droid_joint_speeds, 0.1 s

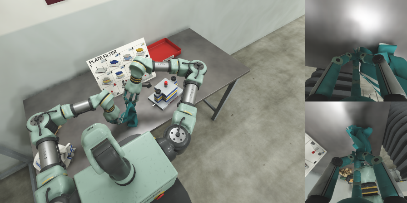R joints 94 57 -81 119 -101 94 79, 421 -185 170, 0 39 -92, -71 65 27, 2, tips 0 -6 147, 10 5 147, -6 7 146. L joints 90 5 -94 102 -124 104 18, 409 -63 63, 0 0 -100, 69 -72 0, 0, tips 0 9 146, 2 -5 146, -7 -5 146. Torso joints 350. Base. Camera -112 -46 913, 50 -27 -82, -54 -84 -5

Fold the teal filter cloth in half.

[0.29, -0.26, -0.10, -0.14, -0.09, 0.38, 0.01, 0.68, 0.000, 0.000, 0.000, 0.000, 0.000, 0.000, 0.000, 0.000, 0.000, 0.11, 0.25, 0.15, 0.18, 0.04, 0.19, 0.47, 0.70, 0.000, 0.000, 0.000, 0.000, 0.000, 0.000, 0.000, 0.000, 0.000, 0.000, 0.000, 0.000, 0.00]
